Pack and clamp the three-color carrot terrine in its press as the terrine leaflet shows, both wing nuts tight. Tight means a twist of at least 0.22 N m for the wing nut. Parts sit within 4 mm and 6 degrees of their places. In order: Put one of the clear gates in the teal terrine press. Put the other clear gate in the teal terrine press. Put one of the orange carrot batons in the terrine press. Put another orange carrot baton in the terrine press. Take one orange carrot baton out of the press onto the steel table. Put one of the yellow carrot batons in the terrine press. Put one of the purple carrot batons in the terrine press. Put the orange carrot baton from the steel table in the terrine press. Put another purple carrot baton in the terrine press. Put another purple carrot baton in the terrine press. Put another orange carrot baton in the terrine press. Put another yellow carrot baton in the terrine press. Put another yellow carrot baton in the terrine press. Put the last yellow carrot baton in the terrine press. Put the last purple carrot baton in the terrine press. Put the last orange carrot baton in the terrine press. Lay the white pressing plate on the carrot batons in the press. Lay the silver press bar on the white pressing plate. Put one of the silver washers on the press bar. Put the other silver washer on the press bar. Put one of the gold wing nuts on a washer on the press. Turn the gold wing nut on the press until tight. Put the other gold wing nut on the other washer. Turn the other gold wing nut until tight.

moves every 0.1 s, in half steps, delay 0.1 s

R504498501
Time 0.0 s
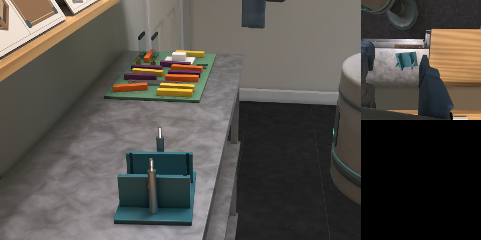C524 R526541429500600499456499410090e598440482

B502497500
B508489500
B515478500
B522467500
B528459500
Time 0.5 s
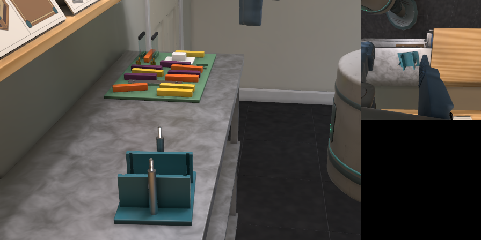C524 R526541437500600500456500410090e597440488

B533453500
B535449501
B535448501
R503498500 B534450500
B531455500
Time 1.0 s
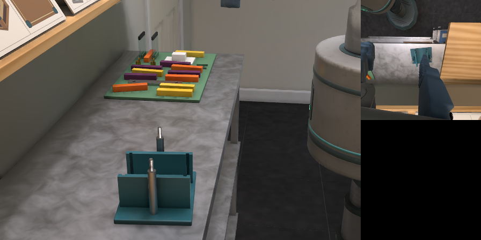C524 R521541469500600499456499410090e593440518

B526462500
B520470500
B513481500
B506492500
hold
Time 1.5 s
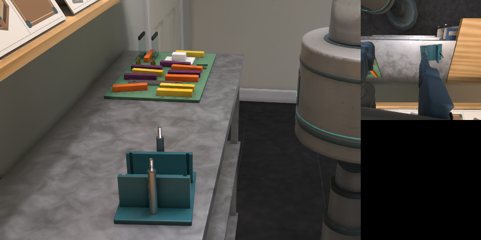C524 R518541489500600499456499410090e589440540

hold
hold
hold
hold
hold
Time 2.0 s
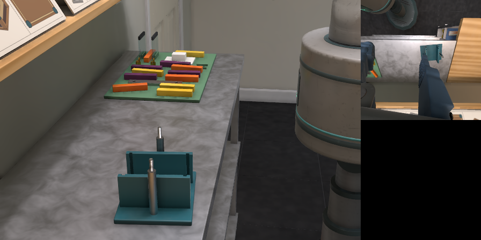C524 R518541488500600499456499410090e589440541

hold
hold
R503502502
R503508502e498512499
R504516501e498522499
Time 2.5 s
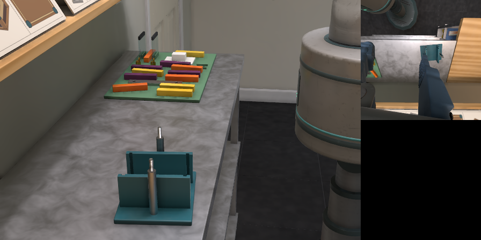C524 R518542488500600499456499410090e589440541

R504524501e498530499
R503530500e498534499
R502538501e498540499
R503544502e497542498
R504550501e495542496
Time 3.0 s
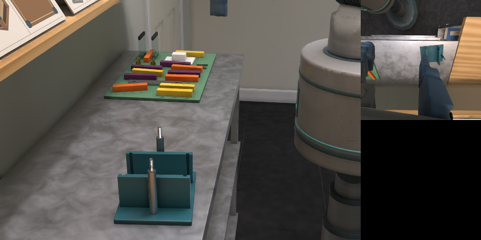C524 R518551488500600499456499410090e589448540

R504544501e497542498
R503540500e498542499
R503536502e498542499
R503538502e498542499
R503538502e498542499
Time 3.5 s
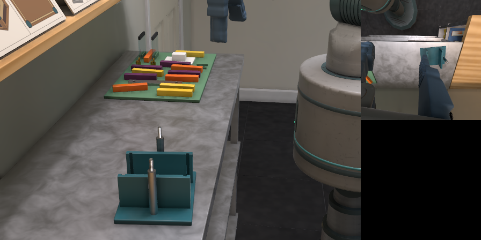C524 R518563488500600499456499410090e588460540

R503536500e498542499
R503538500e498542499
R503538500e498542499
R503540502e498542499
R503538502e498542499
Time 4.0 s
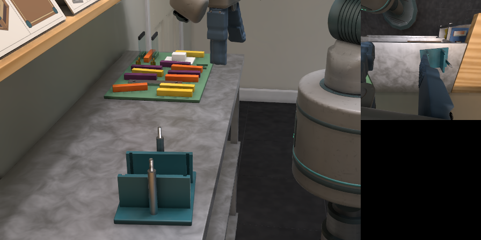C524 R518574488500600499456499410090e588471540

R504536501e500542500
R503538500e498542499
R503540500e498542499
R502538501e498542499
R503538502e498542499
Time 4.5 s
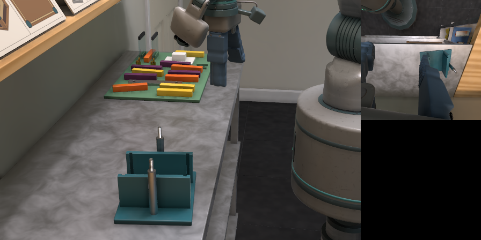C524 R518586488500600499456499410090e588482540

R503538502e498542499
R504540501e498542499
R503536500e498542499
R503538500e498542499
R502538501e498542499
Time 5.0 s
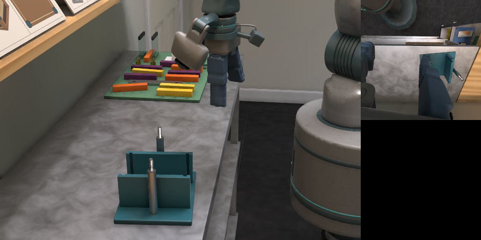C524 R518597488500600499456499410090e589493540

R503538502e498542499
R504540501e498542499
R504538501e498542499
R502540501e498542499
R502538501e498542499
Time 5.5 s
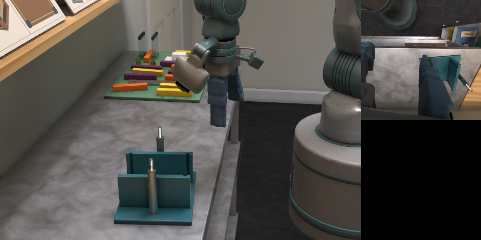C524 R518608488500600499456499410090e589505540

R503540500e498542499
R503538500e498542499
R502536501e500542500
R502530501e502542501
R504522501e503536502
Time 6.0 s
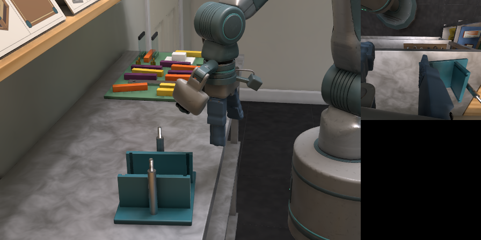C524 R518619488500600499456499410090e589516540

R504514501e502522501
R502506501e498510499
R502502501
hold
hold
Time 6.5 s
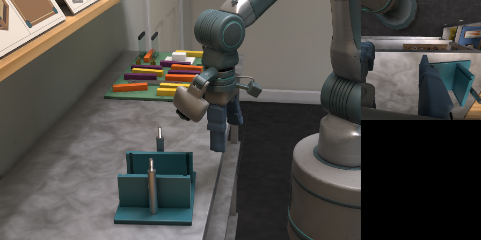C524 R518622488500600499456499410090e589521541

R499500514503496500500
R494500533506492499500
R488498560510486497500
R484498582512482497500
R478498598515478497500
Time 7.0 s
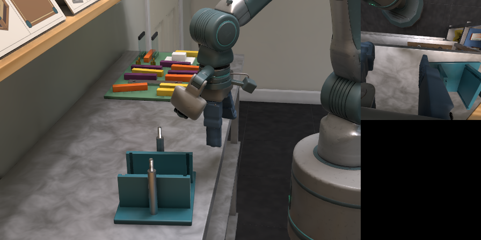C524 R516622497501600504463505407090e589521542

R475498608519474495500
R474498612521472493500
R471500613521474493488
R473498614521474493500
R473498614520474491478
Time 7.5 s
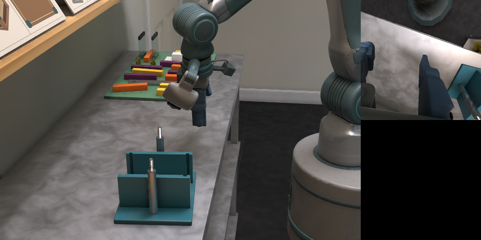C524 R508623527503598521487521403090e587521546

R474498612520474491500
R473498611520474491491
R474496612522474489500
R473496614520474488491
R471498613518474487500
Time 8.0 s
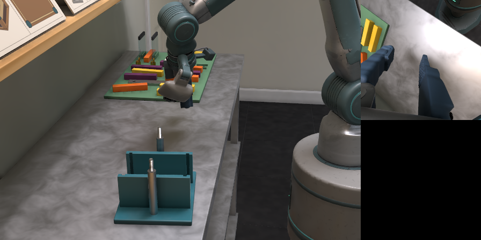C524 R501623557506592538513537408055e581522550

R471496613520476485490
R473496611520476485500
R471496610520476485491
R471496613520476485500
R471496613519476482492
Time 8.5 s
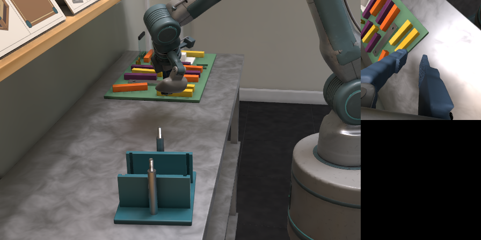C524 R492623587509584554539547421032e572525555

R470494612518478481500
R470494612518478481500
R470494612518478481500
R470492612516478480500
R470490612516480477500
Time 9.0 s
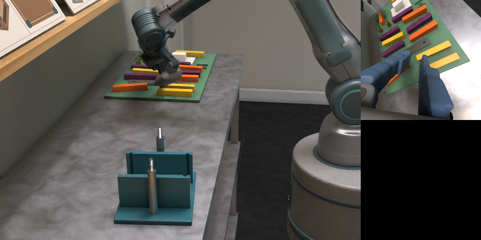C524 R484622617511573568563548439024e562530562

R470488612516480477500
R467486612513480477500
R468482610510480478500
R470480602509484479500
R474480587509486482500
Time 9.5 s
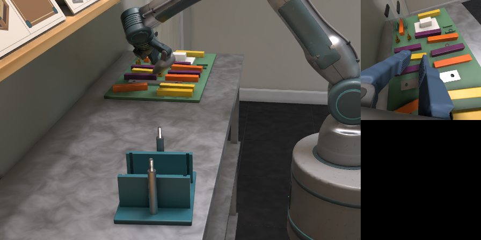C524 R475619647513563577582537456024e551539573

R481484562507488488500
R489486540503492493500
R495490519502496497500
hold
hold
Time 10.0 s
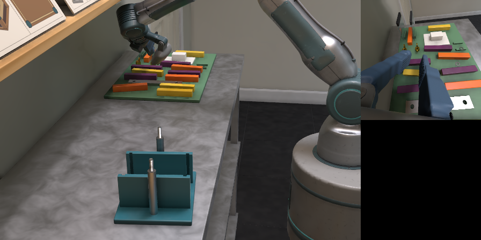C524 R471617660513559580588531463024e547544579

hold
hold
hold
hold
R503496500
hold
R503496500
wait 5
R499496514502498497500
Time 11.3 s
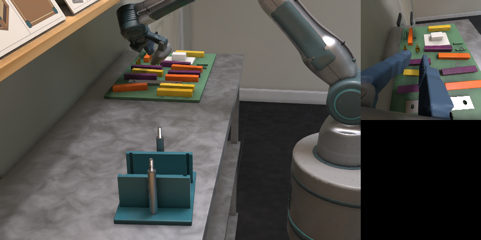C524 R471616660513559580588531463024e547543579

R494494533505494491500
R487494561507490485500
R482490583508486481500
R477486602506484477500
R474484610508484473500
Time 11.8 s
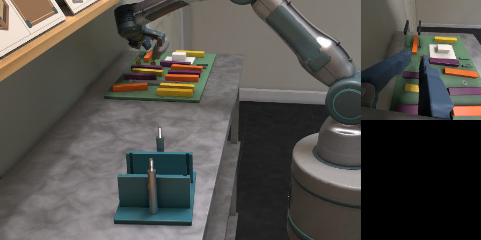C524 R467615675513553584594521472024e543549584

R473484604506486474500
R476484591504488475500
R485484567504490483500
R492488542503492490500
R498490519
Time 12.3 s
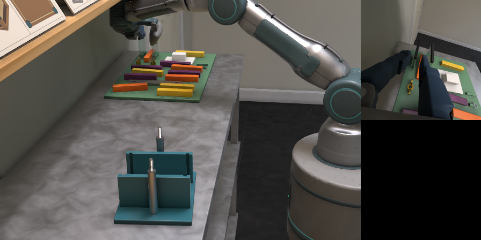C524 R461612699514548587599501483024e535565597

hold
R501498498
hold
hold
hold
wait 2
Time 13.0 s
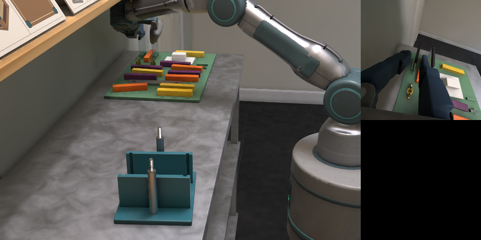C524 R461611700514547587599500484024e535566598

R503508512
R504518527
R506528541
R506528543
R503524535
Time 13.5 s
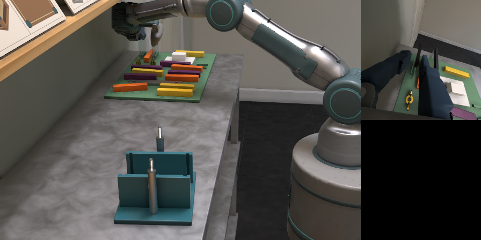C524 R461616707514547587599500484024e534570602

R500512526501500498500
hold
R502500501
hold
R502498497500500500476
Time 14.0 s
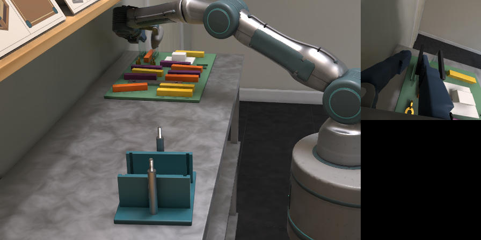C524 R461619712514547587599500484024e532577605

hold
hold
hold
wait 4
R501496496
hold
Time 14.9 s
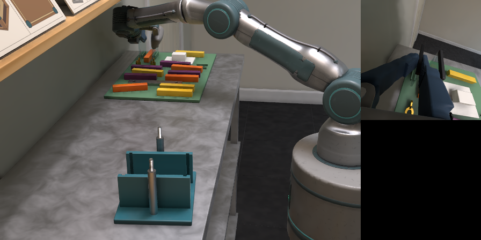C524 R461619712514547587599499484007e532577605

hold
hold
R504484498
R504472498
R502466497
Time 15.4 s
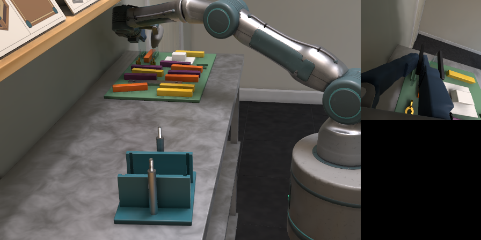C524 R461618712514547587599499484007e532577605

R502470497
R501482498
R501492498
hold
hold
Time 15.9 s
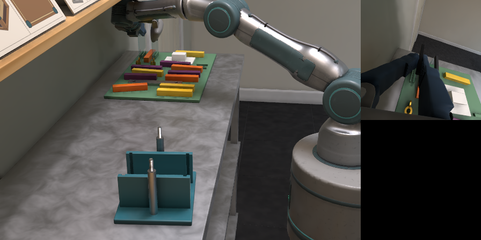C524 R461613712514547587599499484007e533576605

hold
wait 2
R503490487503500510500
R506484474505502522500
R508474455507506536500
R510472439508508547500
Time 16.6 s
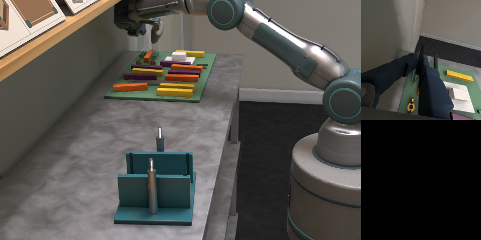C524 R461611708510546588598511483007e535570603

R514474422508508557500
R518480410504510562500
R523486403498512563500
R523492401494512562500
R524496399489512558500
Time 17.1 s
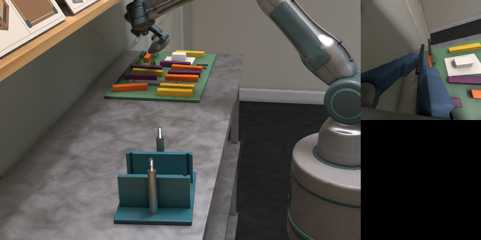C524 R466606685494543590575561476007e548546589

R524496399485512554500
R523496398478512549500
R521496397475514547500
R521496397471516543500
R521494397468516541500
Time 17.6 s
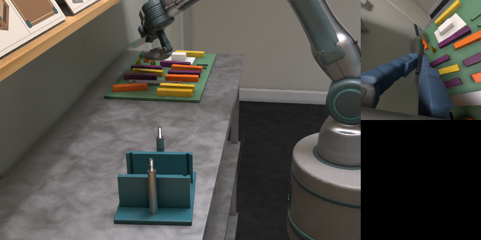C524 R472606657481551584535583457007e563532575

R520492398466516537500
R518492397463518534500
R516492397462520531500
R516490397461520530500
R516490397459520526500
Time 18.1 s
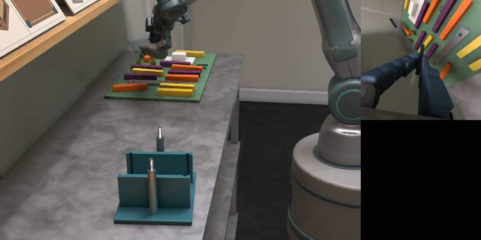C524 R477604630474569568500570429007e577524565

R513490398457522522500
R511490396455522521500
R511488396457522519500
R513486398456524516500
R511488396453524514500
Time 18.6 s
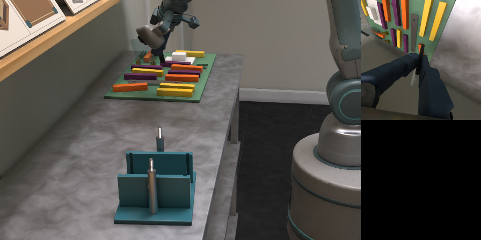C524 R480602602470584544471536411007e589520560

R510488395453524511500
R508484397454526509500
R508484397454526507500
R508486397453526504500
R508486394453524504500
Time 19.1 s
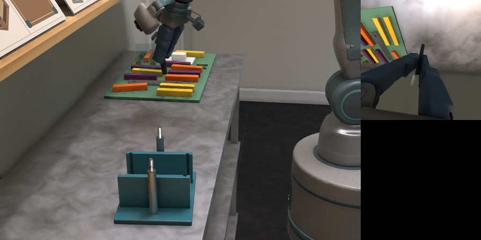C524 R483599574469594515448496415007e596519558

R507484395453524501500
R507484395453526498500
R504484396453526495500
R504484396454524494500
R502484394453522491500
